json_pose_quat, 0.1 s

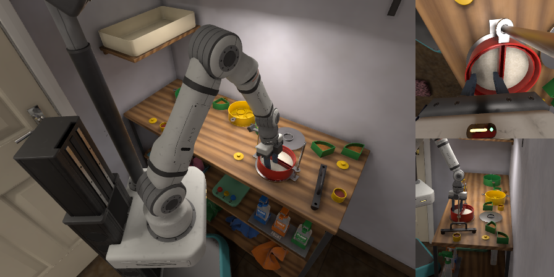R 437 231 57, 16 -14 -98, 69 72 0, 38. Base. Camera 236 -379 810, -5 72 -70, 100 0 -7
{"arm": {"position": [0.437, 0.231, 0.057], "rotation": [0.100, 0.372, 0.922, -0.038], "gripper": 0.038}, "base": [0.000, 0.000, 0.000]}

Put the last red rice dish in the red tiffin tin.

{"arm": {"position": [0.437, 0.231, 0.056], "rotation": [0.099, 0.372, 0.922, -0.039], "gripper": 0.030}}
